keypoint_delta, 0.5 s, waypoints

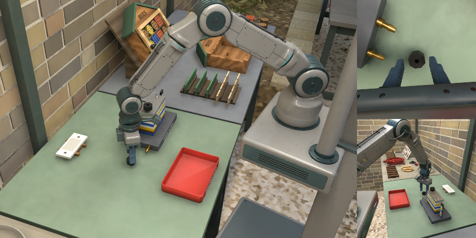R -121 902 999, 0 100 -1, 26 -1 -97, 46. Base. Camera 944, 3 60 80, 100 -5 0

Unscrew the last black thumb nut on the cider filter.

R503416509556500492445501512
